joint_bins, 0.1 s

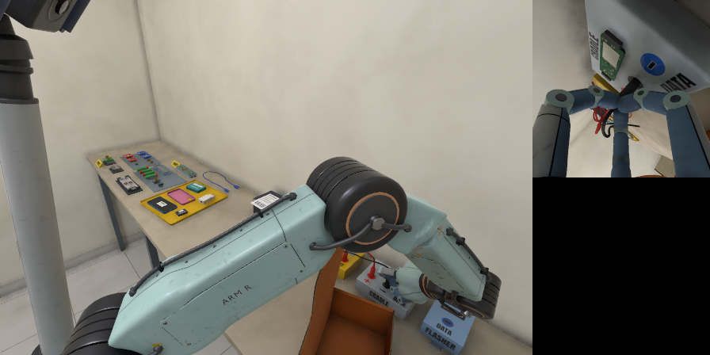R joints 29 46 81 63 64 115, 583 -128 71, 38 65 -66, -92 20 -34, 1, tips 0 -10 133, 4 2 129, -9 5 133. Torso joints 243. Base. Camera -26 -288 629, 61 67 -43, 74 -67 1

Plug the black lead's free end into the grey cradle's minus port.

128 127 129 128 128 129 0 128 128 128 128 128 128 128 128 128 128 128 128 128
